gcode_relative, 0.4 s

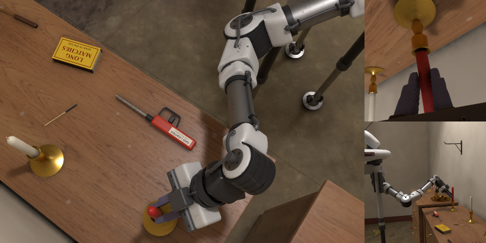R 592 -585 134, 13 -70 -71, 98 18 0, 17. Camera 651 -545 859, -31 4 -95, 17 99 -1

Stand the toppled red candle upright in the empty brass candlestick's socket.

G91 G1 X-1.4 Y-0.6 Z-7.1 A0.2 B0.0 C11.8 S0.0
